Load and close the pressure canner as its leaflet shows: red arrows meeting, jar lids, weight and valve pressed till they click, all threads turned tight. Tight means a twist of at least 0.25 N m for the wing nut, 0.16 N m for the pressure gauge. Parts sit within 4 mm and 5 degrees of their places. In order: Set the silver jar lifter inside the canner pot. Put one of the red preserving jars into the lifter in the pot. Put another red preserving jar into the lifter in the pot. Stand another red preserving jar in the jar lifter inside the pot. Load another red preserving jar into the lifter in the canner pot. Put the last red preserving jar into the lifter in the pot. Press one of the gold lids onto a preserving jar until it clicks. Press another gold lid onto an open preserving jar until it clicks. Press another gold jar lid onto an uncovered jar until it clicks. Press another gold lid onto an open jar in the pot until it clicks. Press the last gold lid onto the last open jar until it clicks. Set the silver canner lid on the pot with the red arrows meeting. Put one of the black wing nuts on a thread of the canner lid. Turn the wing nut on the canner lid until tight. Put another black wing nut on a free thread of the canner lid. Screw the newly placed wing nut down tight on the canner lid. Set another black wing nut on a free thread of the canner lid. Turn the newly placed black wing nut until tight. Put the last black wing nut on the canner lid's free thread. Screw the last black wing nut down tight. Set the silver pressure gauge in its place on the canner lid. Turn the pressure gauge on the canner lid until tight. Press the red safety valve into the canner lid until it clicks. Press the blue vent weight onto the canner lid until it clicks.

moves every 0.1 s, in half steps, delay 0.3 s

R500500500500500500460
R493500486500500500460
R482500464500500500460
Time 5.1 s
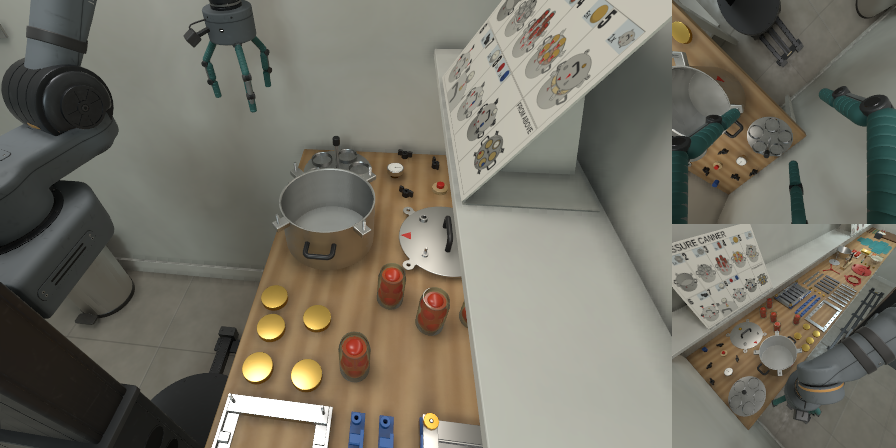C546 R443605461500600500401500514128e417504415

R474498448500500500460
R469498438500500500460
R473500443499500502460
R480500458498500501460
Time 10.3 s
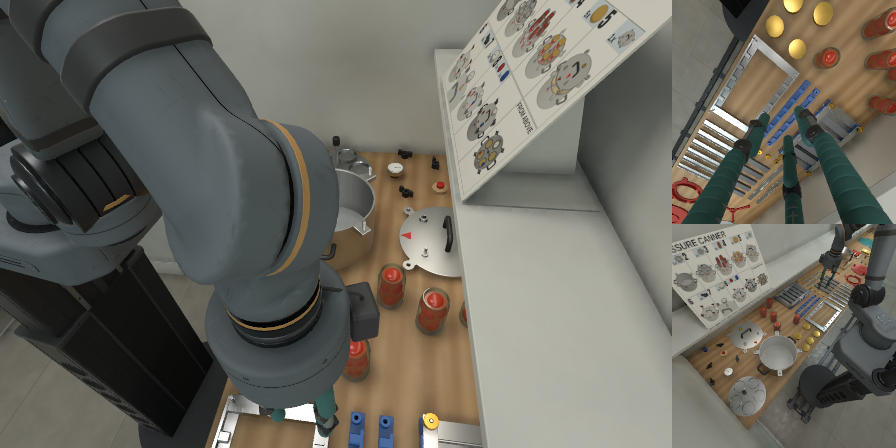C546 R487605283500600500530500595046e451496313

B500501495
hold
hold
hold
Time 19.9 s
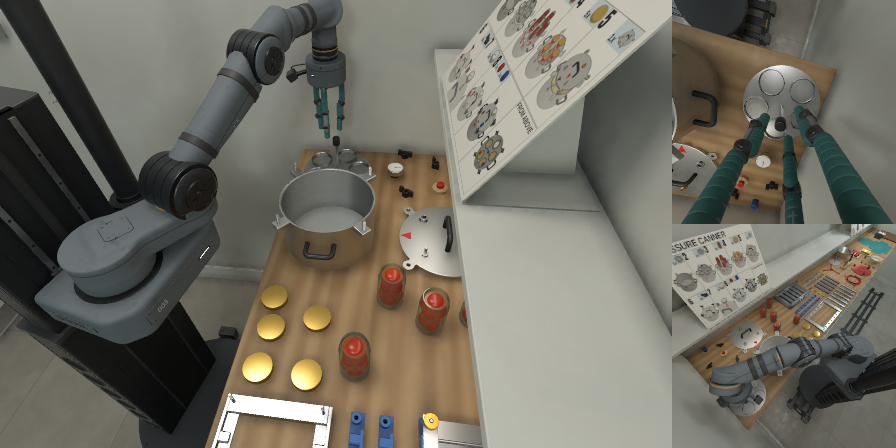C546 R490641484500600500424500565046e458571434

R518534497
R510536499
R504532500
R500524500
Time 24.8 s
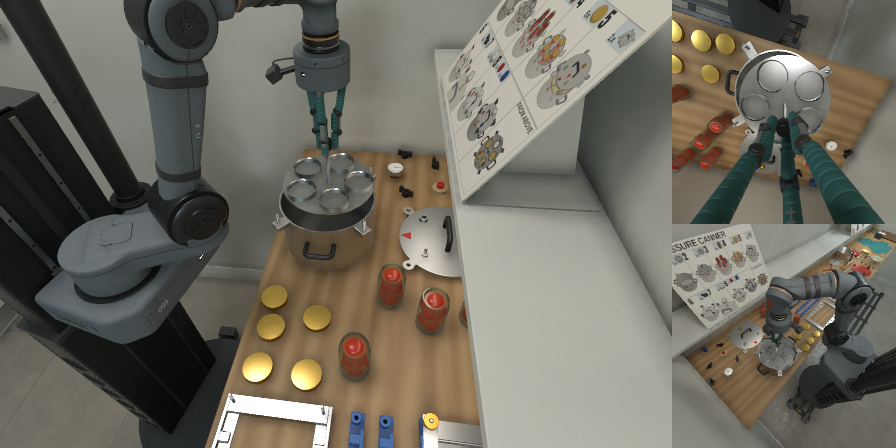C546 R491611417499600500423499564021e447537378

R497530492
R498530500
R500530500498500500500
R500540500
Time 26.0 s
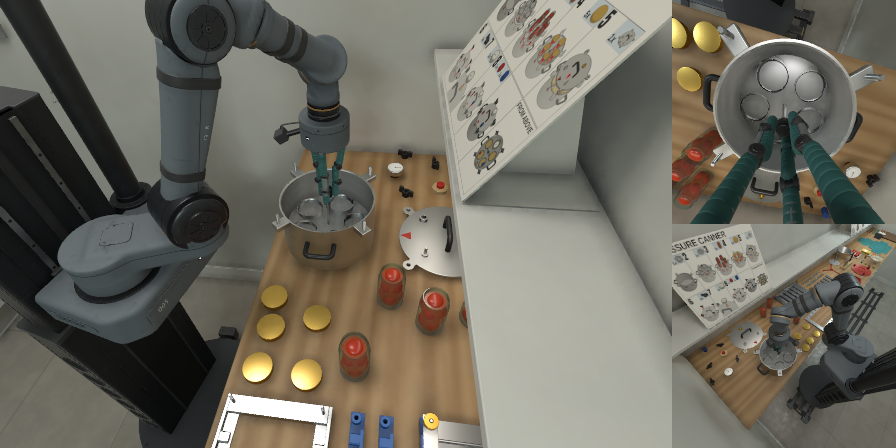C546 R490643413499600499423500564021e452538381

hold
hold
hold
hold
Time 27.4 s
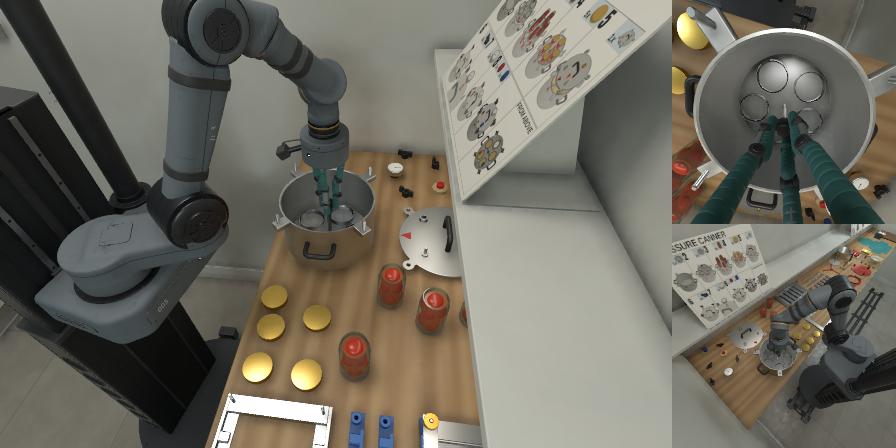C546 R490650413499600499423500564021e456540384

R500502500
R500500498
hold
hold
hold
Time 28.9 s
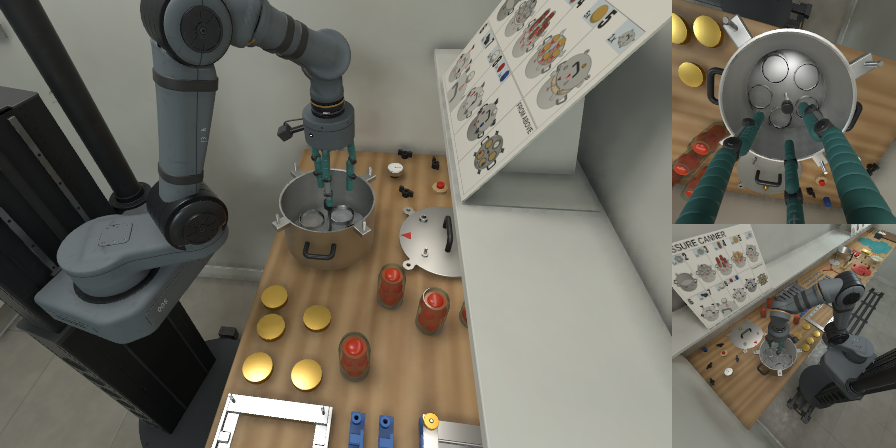C546 R496636411502600502426501567067e452538378

R580506411504528496500
R549516391500530502500
R525522385497530508500
R507524392497528512500
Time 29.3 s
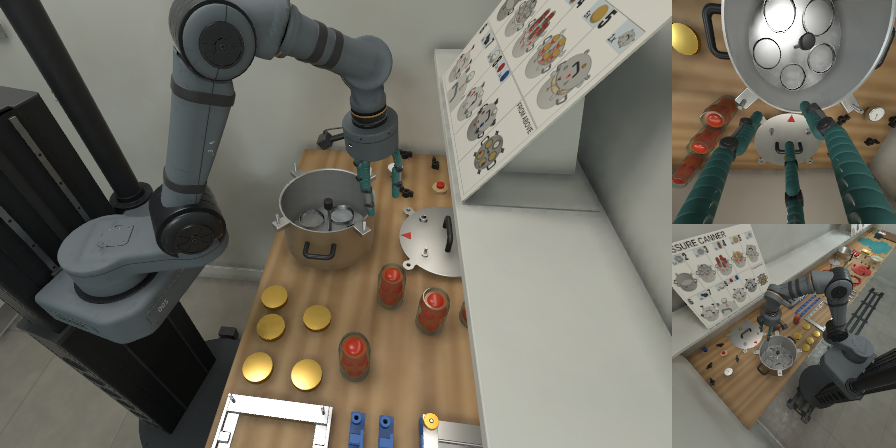C546 R520635400511599506439502579068e461540373

R500522410495522510500
R497520426495518510500
R497514448496514508500
R498508464498508506500
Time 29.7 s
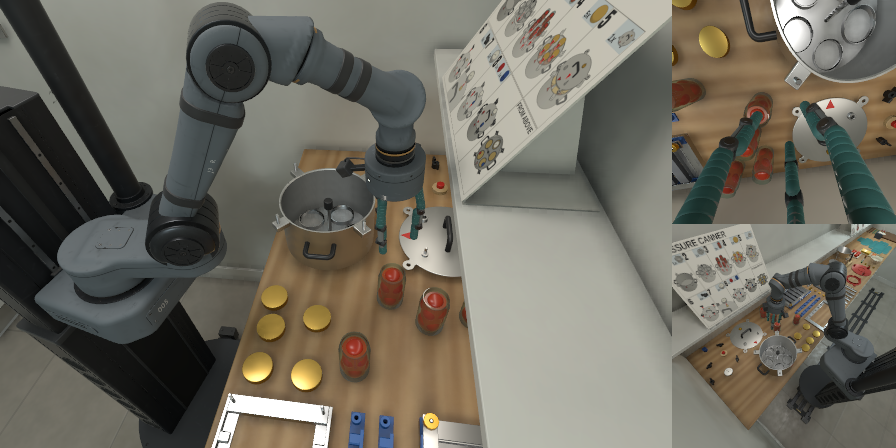C546 R524641373504600502459500591068e468543361

R499504482498504502500
hold
hold
hold
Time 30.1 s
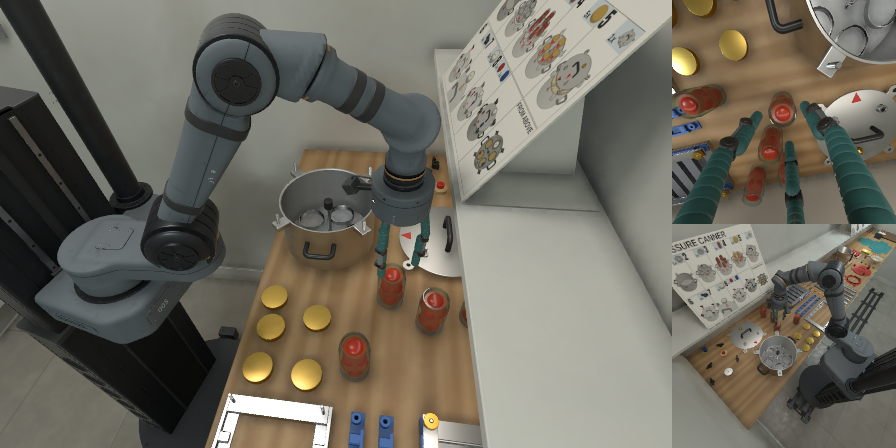C546 R524643364500600501466499594068e471544357

hold
R500510500
R500522500
R502530500
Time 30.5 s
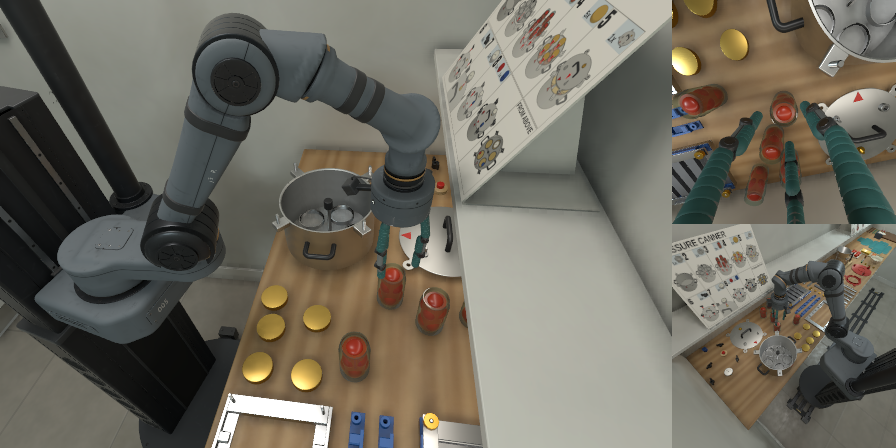C546 R524643365500600500466500594068e471544357

R502532500
R502530500
R500524500
R500518500
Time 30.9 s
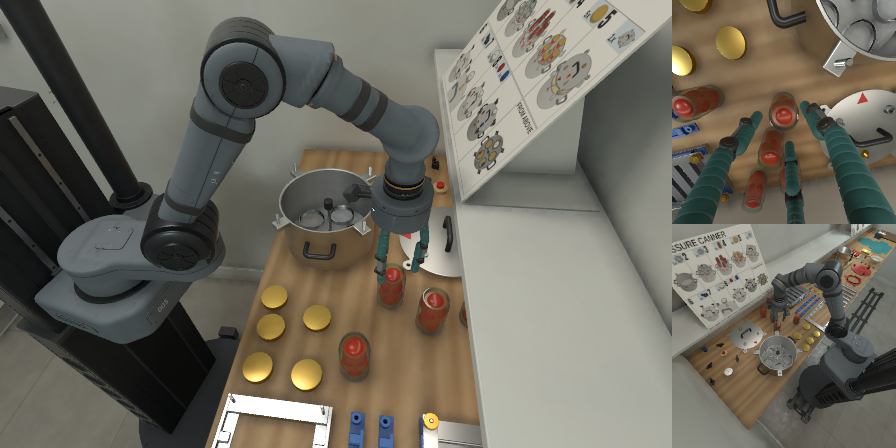C546 R524648365500600500466500594068e472545357

R500512500
R500506500
hold
hold
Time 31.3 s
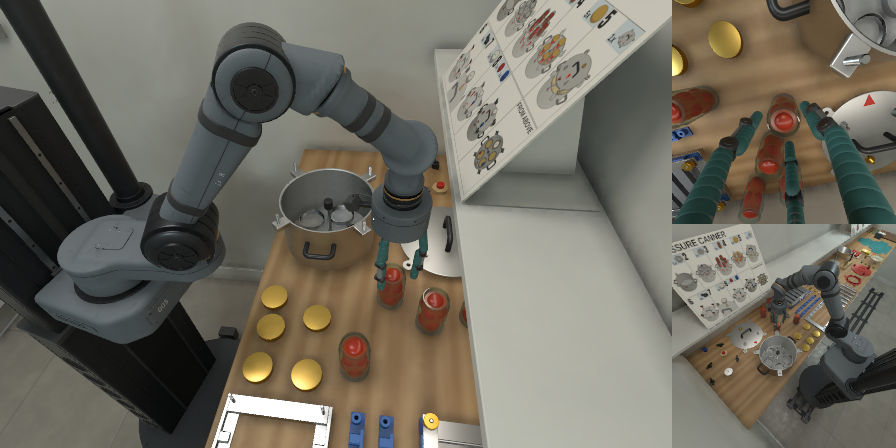C546 R524653365500600500466500594068e475547358

R500504500500500502472
R500506500
hold
hold
hold
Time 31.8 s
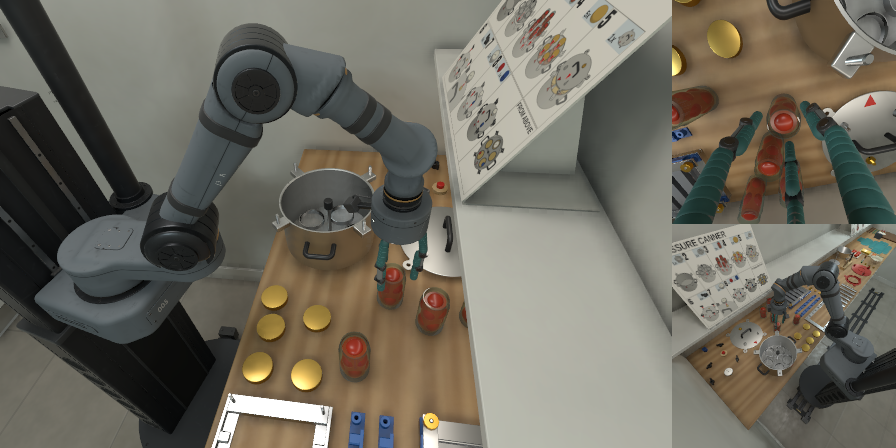C546 R524654365499600500466500594066e476547358

R500500500
hold
hold
R500476498
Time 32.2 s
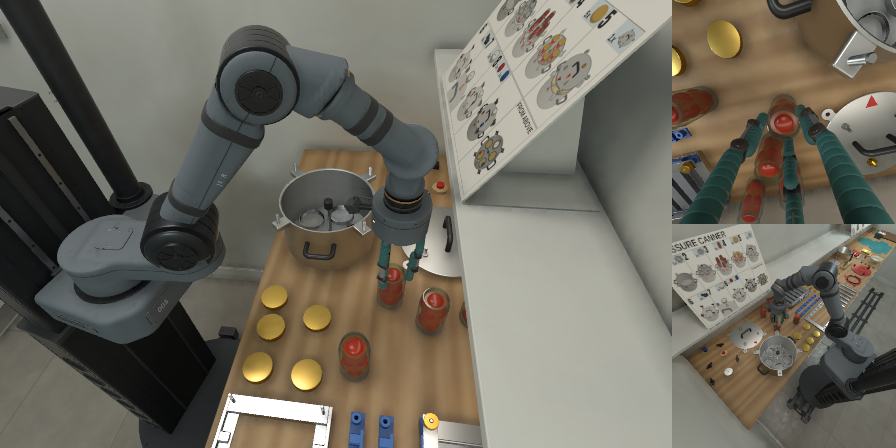C546 R524654364499600500466500594051e476547358

R500448500
R501420508500492500500
R501404522500482500500
R501396542500466500500
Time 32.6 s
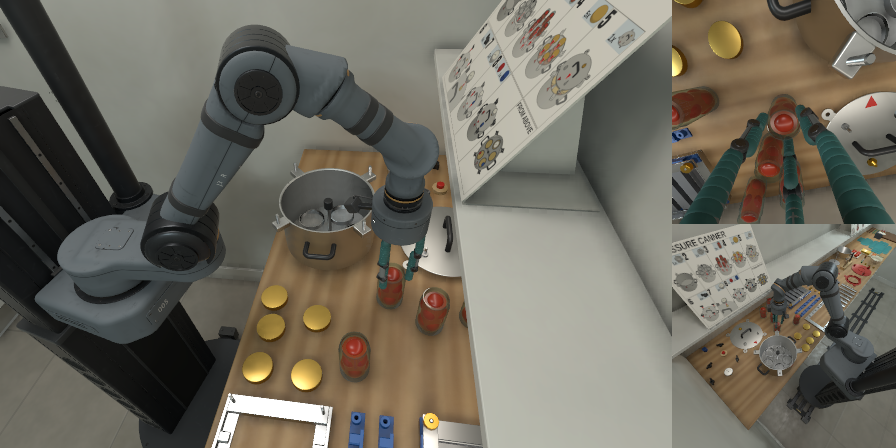C546 R524653364499600500466500594050e475547358

R500398560500454500500
R493400574500448500500
R485406579500446498500
R472416586500444498500
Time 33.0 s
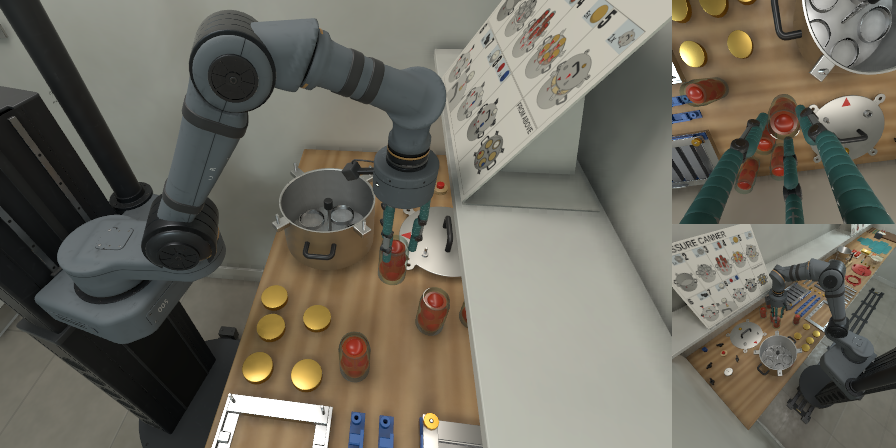C546 R524630371499600500449500586050e468543361

R458428590502444500500
R442446591502442500500
R428462590500440500500
R414478585500442500500
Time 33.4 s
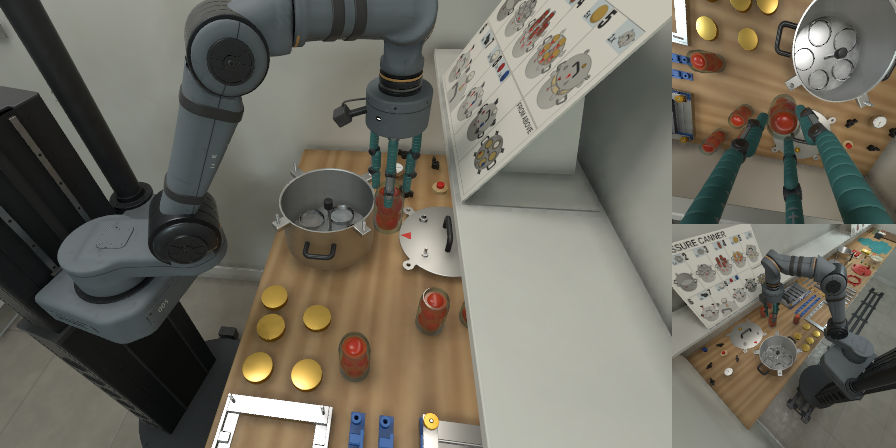C546 R519610389500600500419500558050e464542369

R407496578500448502500
R401512570500450502500
R402524566500452502500
R404536562502452502500
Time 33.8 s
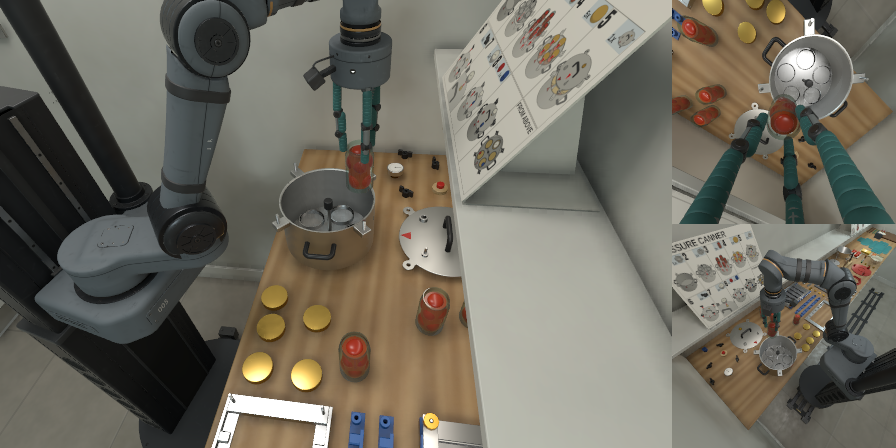C546 R503603408501600500402501517050e454538375

R413552553500456502500
R446574531500472502500
R481594511e501502514
R500602498e511504519
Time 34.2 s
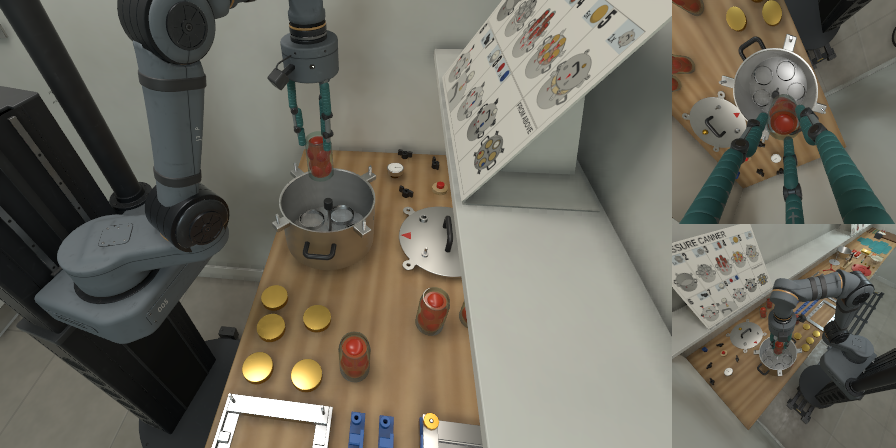C546 R484609421501600500401501484050e446536377

R502596496
R500580498
R502566498
R502548498
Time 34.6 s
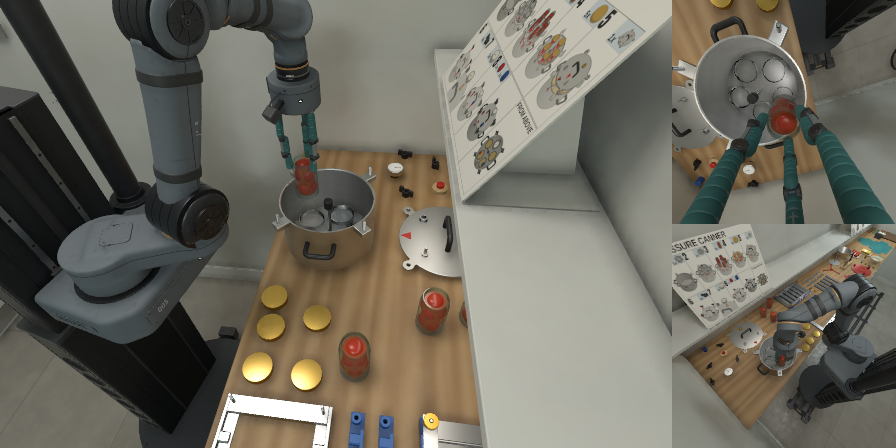C546 R477632425500600499404500472050e446537381

R502532498
R502514498
hold
hold
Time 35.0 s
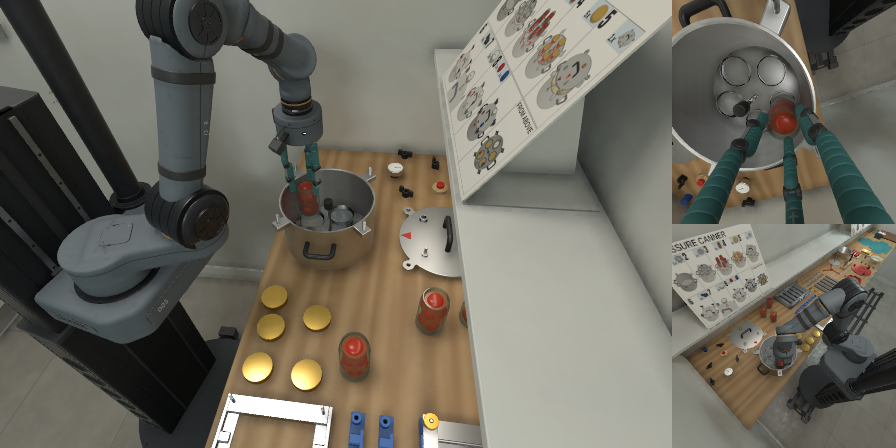C546 R477646425500600500404500472050e449539386

hold
hold
R502504500
R502508502
R502508502
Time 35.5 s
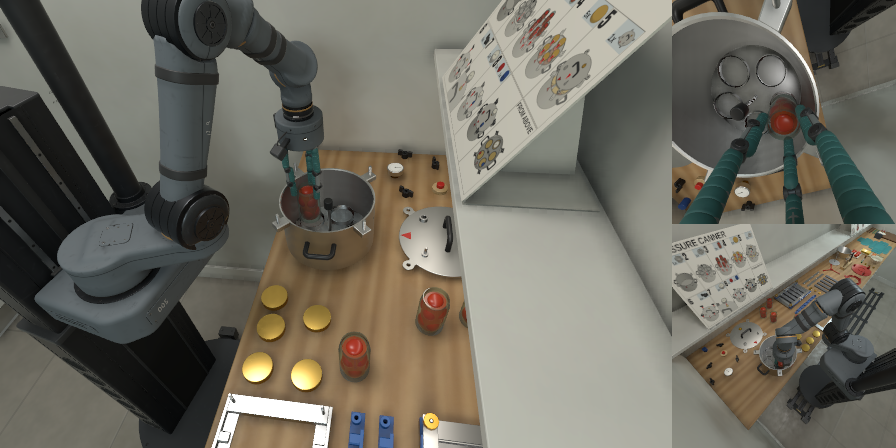C546 R477647425500600500404500472050e449539386

hold
R498500500
hold
hold
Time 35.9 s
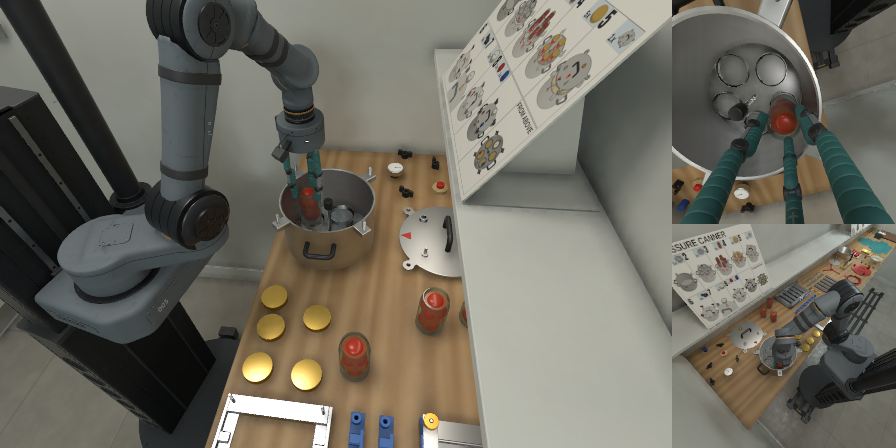C546 R478649425500600499404500472050e450540387

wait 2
R500500498
R500504498
R500508500
R500510500
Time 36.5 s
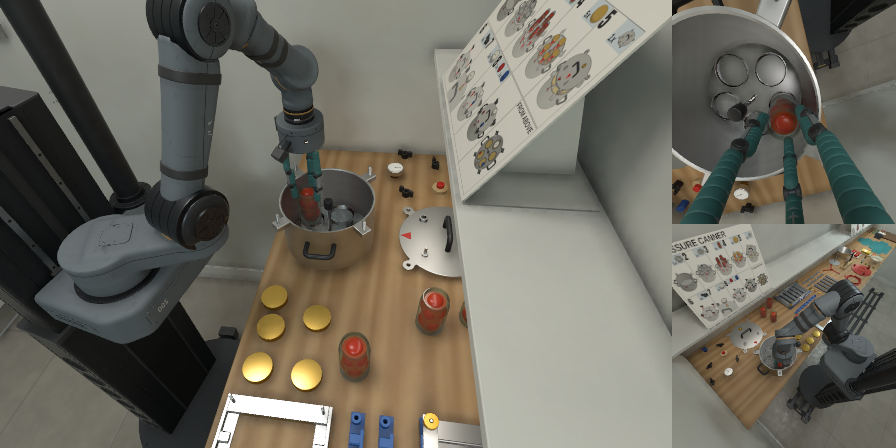C546 R477649425500600500404500472050e450540387

R500510500
R500508500
R500506500
R498504500
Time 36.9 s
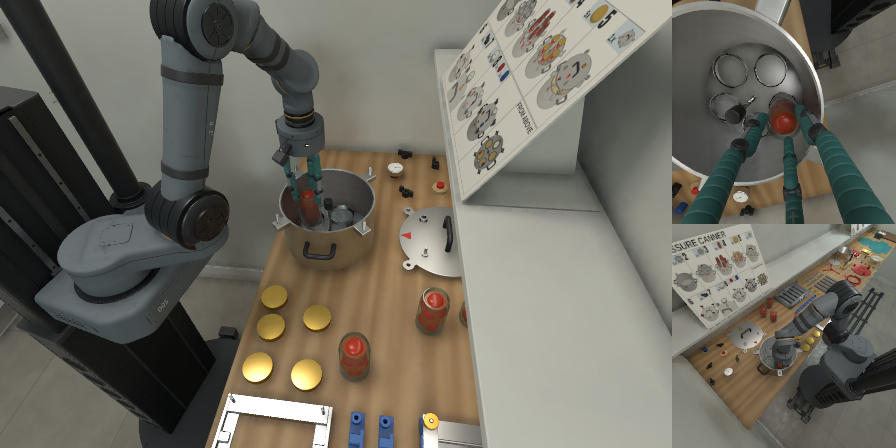C546 R478651425500600499404500472050e451541388

hold
hold
R500502500500500500510
R500500500
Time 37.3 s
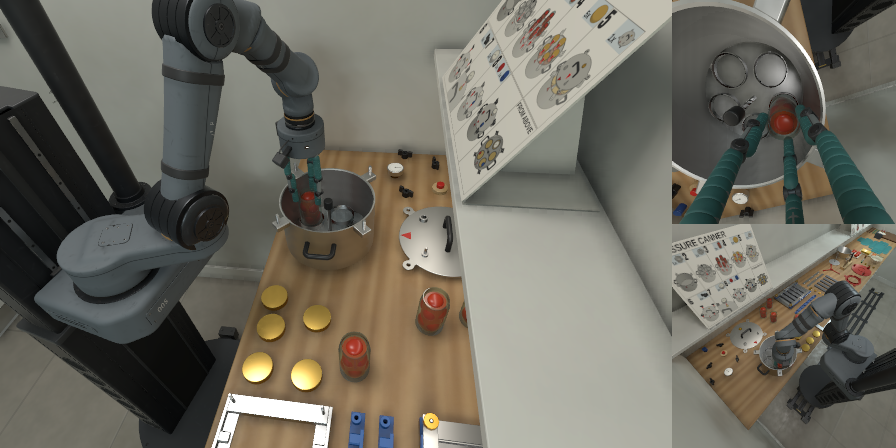C546 R478652425500600499404500472050e451541389

hold
hold
hold
hold
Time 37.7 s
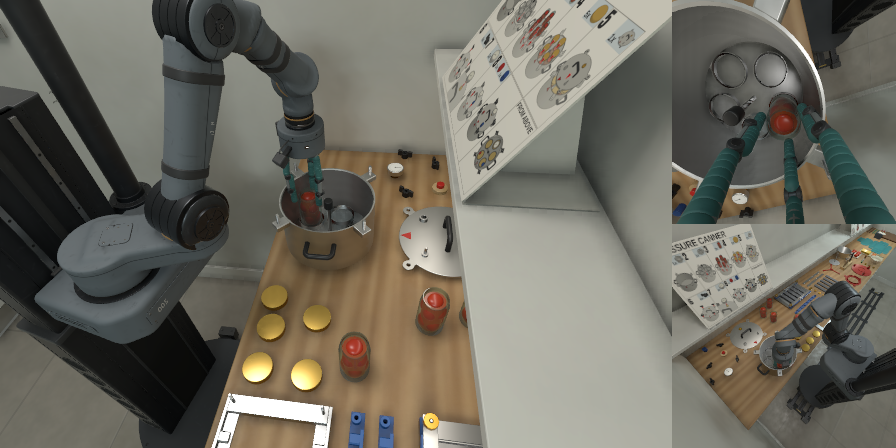C546 R478652425500600499404500472060e451541389

hold
R500476500
R500448500
R500428500
R502424494500502500500
R515444455500516502500
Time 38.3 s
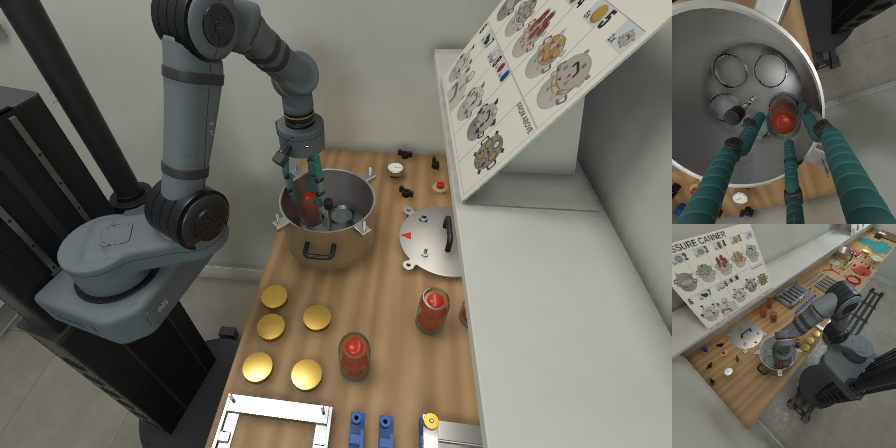C546 R478648425500600500404500472061e449539386

R528470412498530504500
R533488388498534506500
R536498382500534504500
R534502382498534502500
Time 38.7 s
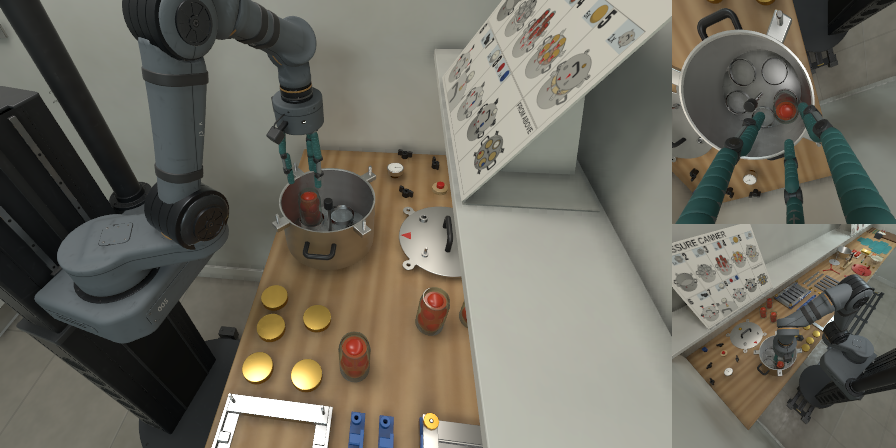C546 R479635422500600500403500477061e446537379

R534504380498532502500
R534508380498532502500
R532510380498532500500
R530512382498532498500
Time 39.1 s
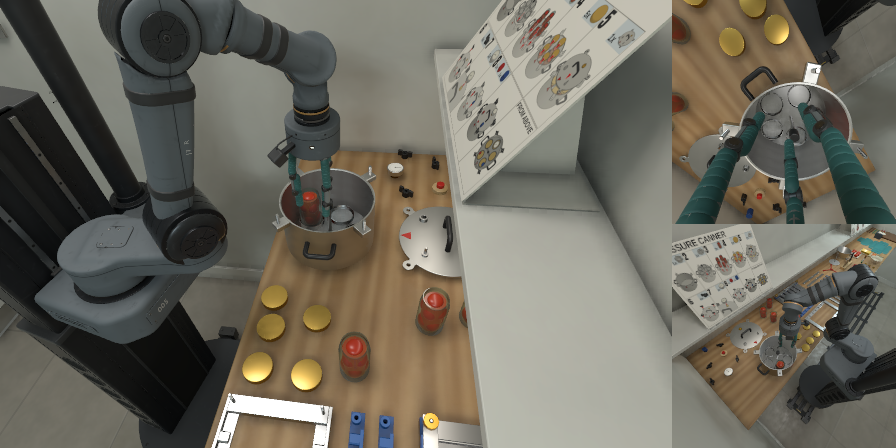C546 R487634393497600500400497506061e446535360

R529514384498534498500
R532518382498534498500
R532518382498532498500
R527518389498530498500
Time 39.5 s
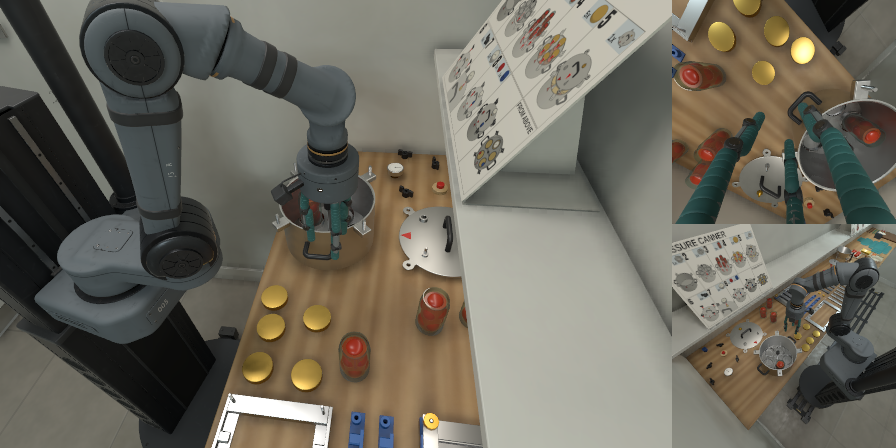C546 R494637366497600501405497531061e447535349

R522516399498528498500
R519514415496524498500
R516512433496518498500
R513508451498514498500
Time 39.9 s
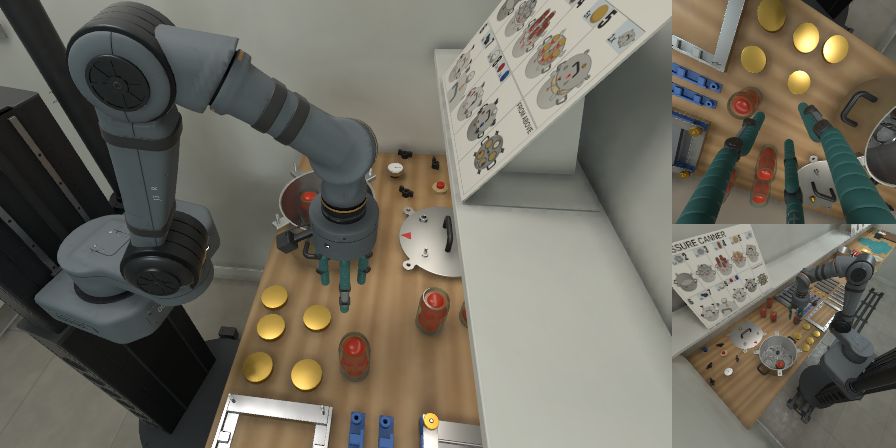C546 R500641341498600502415498553061e452537338

R508504466498510498500
R503502484
R500500496
hold
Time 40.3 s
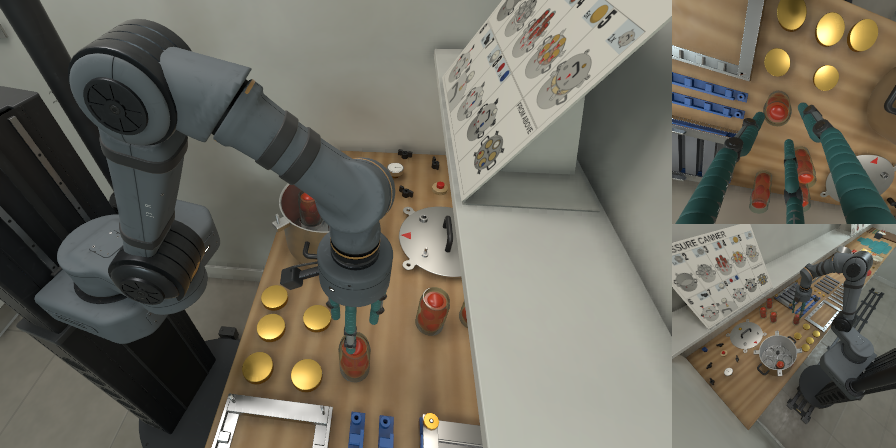C546 R503643328499600501422498563061e454538334

hold
hold
R500510500500500500507
R500522500
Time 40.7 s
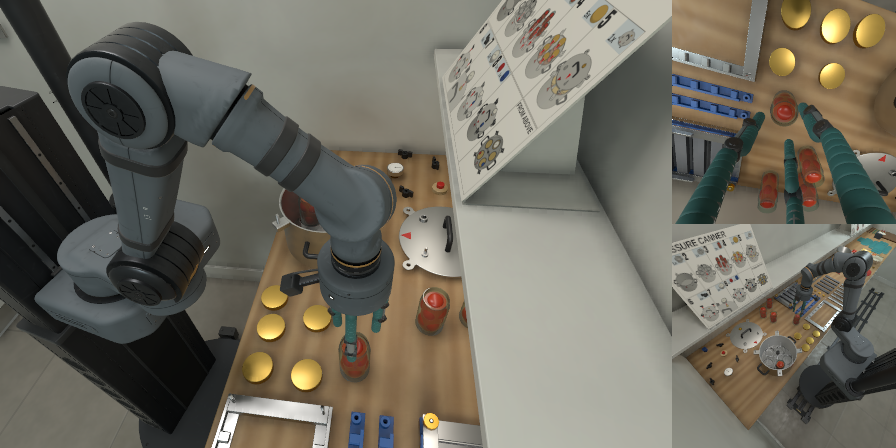C546 R503643325500600500424500564061e454538333

R500530500
R500532500
R500528500500500498500
R498524500
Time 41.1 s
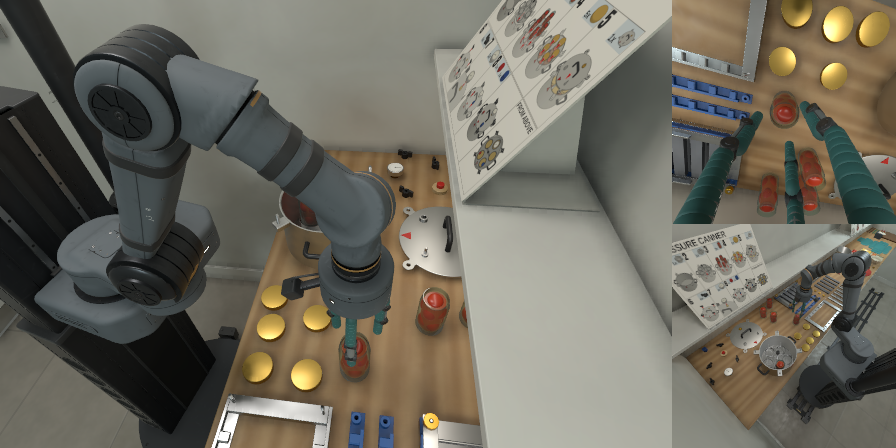C546 R503646325500600500423500564068e455539333

R498518502
R500512502
R500506500
hold
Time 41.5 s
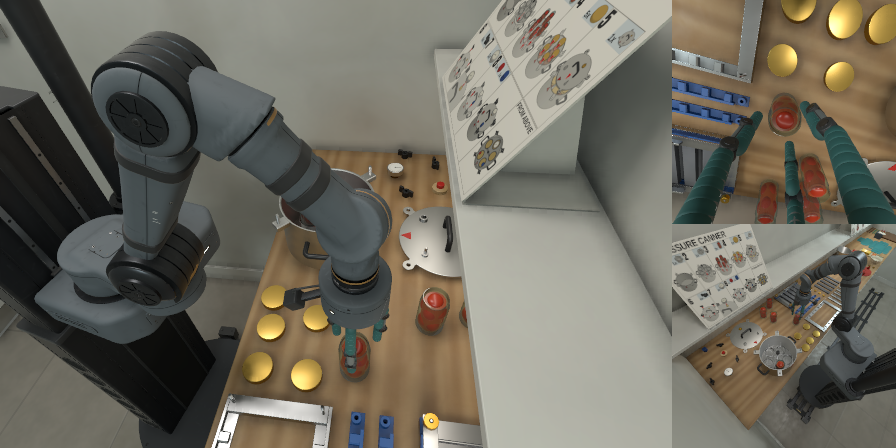C546 R503652325500600500423500564068e459540332

hold
hold
R500502500500500500472
R500504500
R500504500
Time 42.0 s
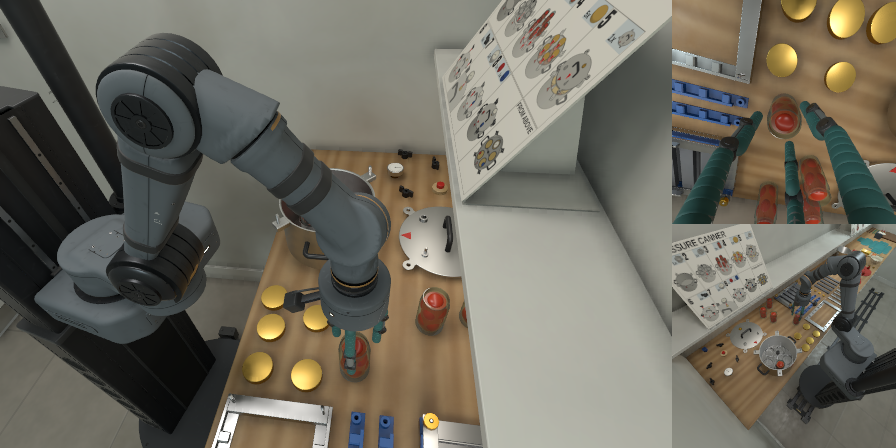C546 R503654326500600500423500564068e460540332

hold
hold
hold
R502476498
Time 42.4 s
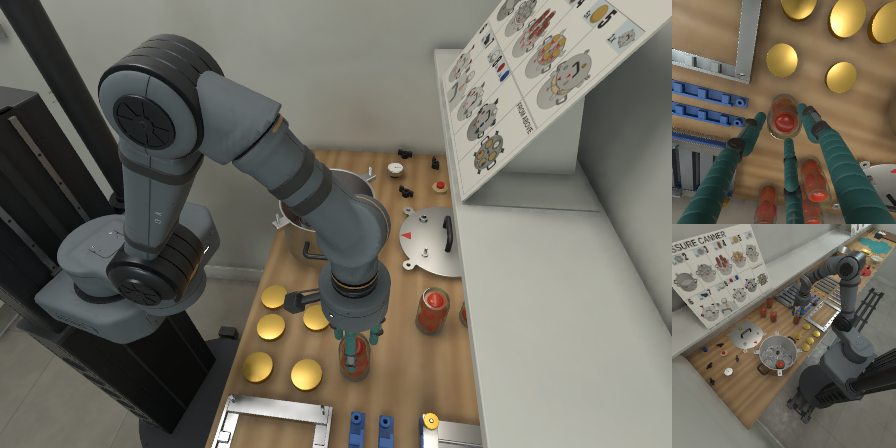C546 R503654326500600500423500564053e460541332

R502448502500498500500
R509426523500486500500
R519416551500472500500
R529420578500458500500
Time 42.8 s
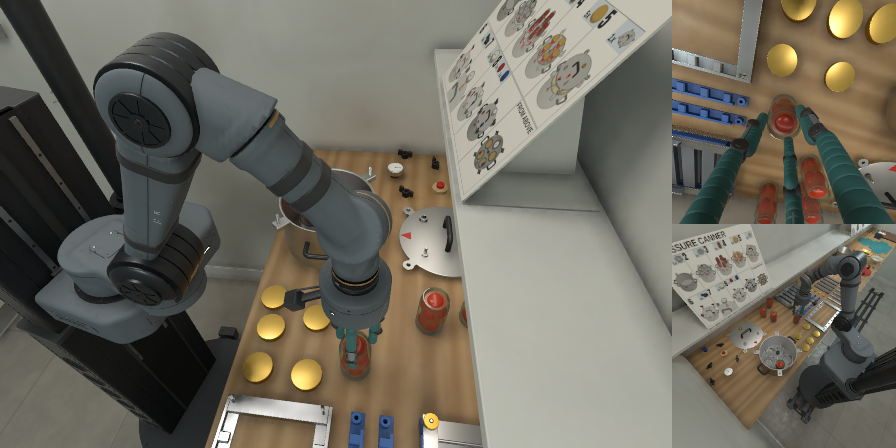C546 R503649326500600500423500564051e457539332

R536428594500450500500
R536432602500448500500
R534432602502452500500
R531434606502452500500
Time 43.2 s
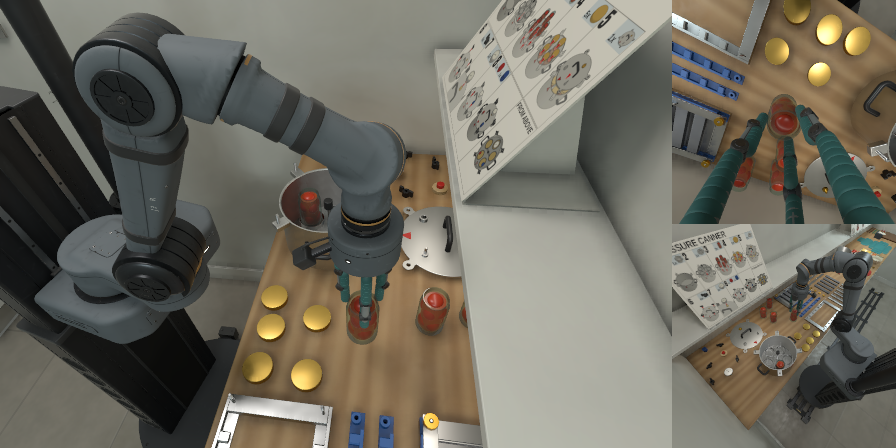C546 R508633338500600500410500543050e453537337

R529438606500452498500
R521444612500450498500
R511448615502448498500
R501458618502448500500
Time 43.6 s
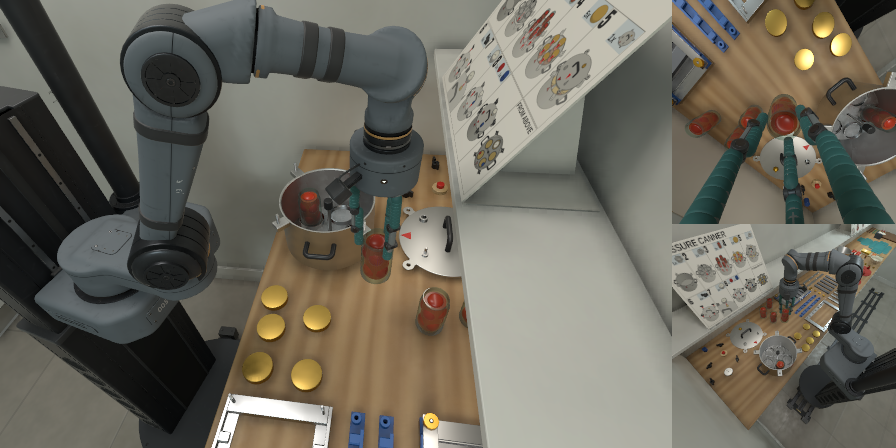C546 R515619361499600500400499507050e458539348

R492466620500446500500
R480476621500446498500
R468484620502446498500
R455496613502446500500
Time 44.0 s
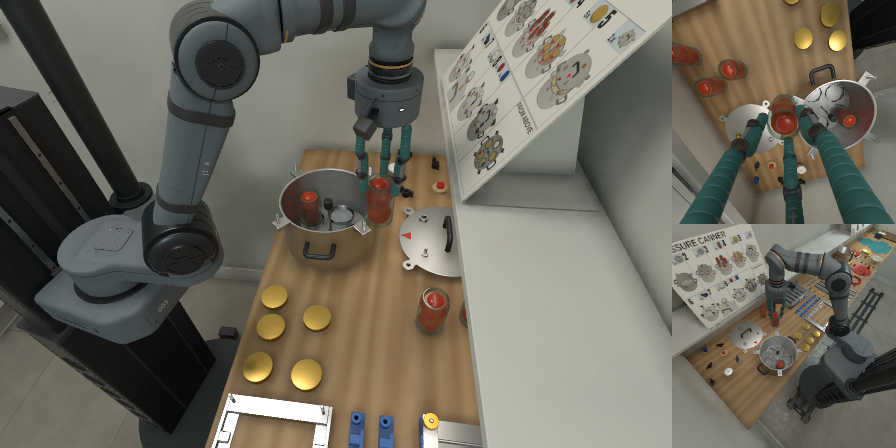C546 R517608386499600500405499468050e464541361

R447508609502444500500
R437526602500442500500
R434544590500446500500
R454570555502464500500
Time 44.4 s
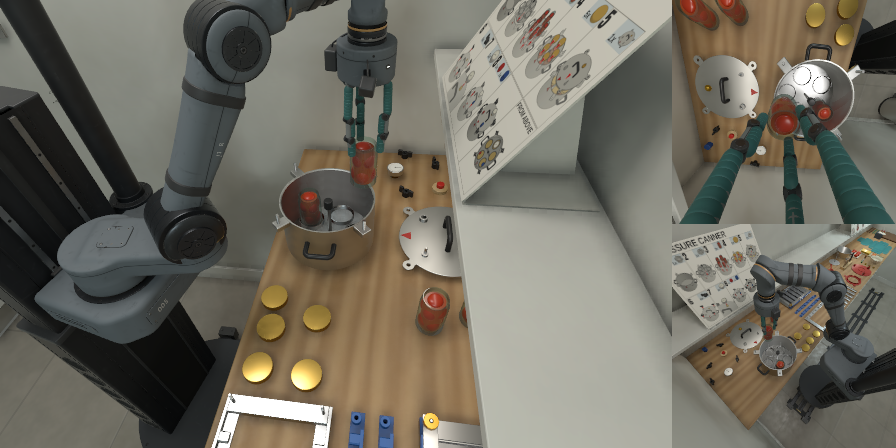C546 R509606413500600500428500431050e464543377

R479592521502484502500
R496602500502496502500
R502600496
R500588498
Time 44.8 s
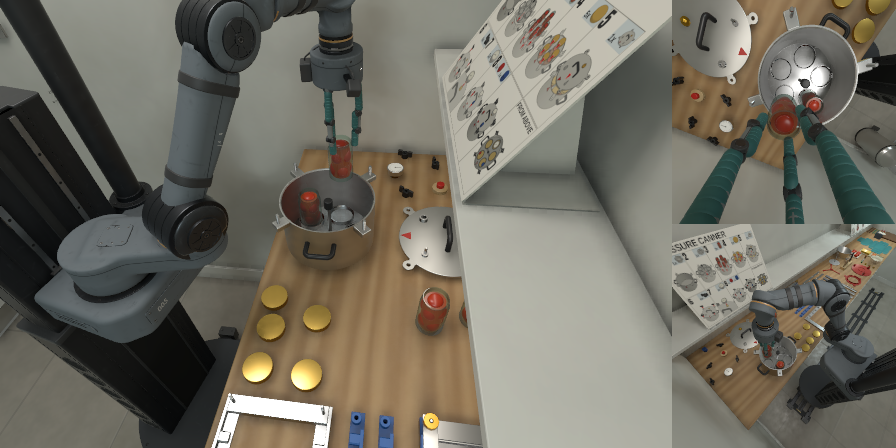C546 R498619429501600499455499411050e459544386

R500570496
R500550496
R502534496
R500516498
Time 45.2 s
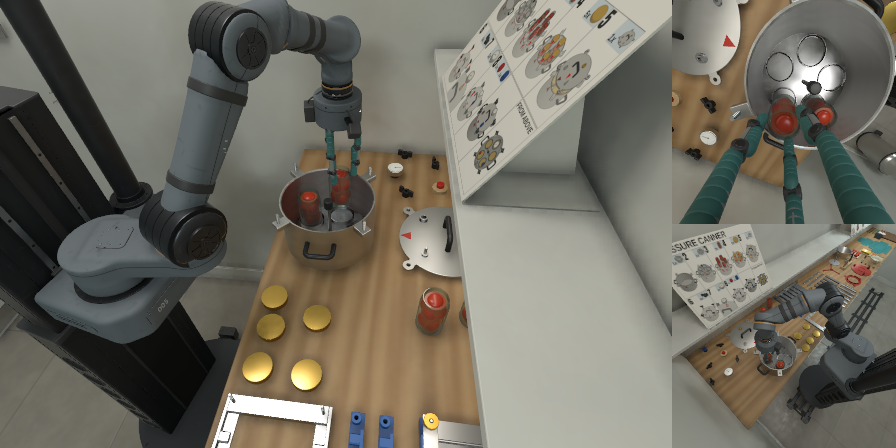C546 R498642430500600499456499410050e462548387

hold
hold
hold
hold
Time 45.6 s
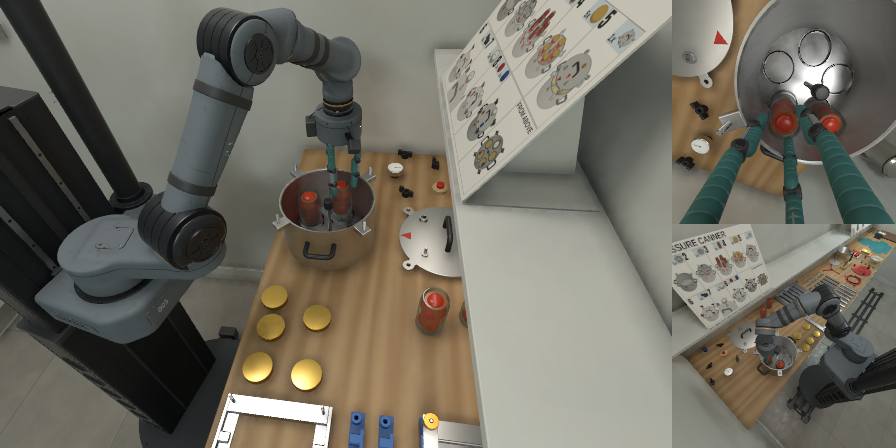C546 R498647429500600500455500410050e463550388

hold
R500502498
R500508498
R498510498
R498508500
R498508500
R498510500
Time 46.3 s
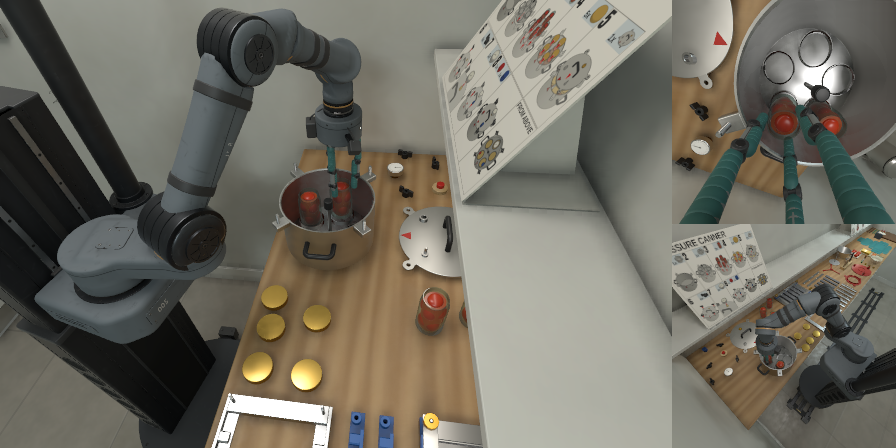C546 R498648429500600500455500410050e464550388

R500510500
R500508500
R500508500
hold
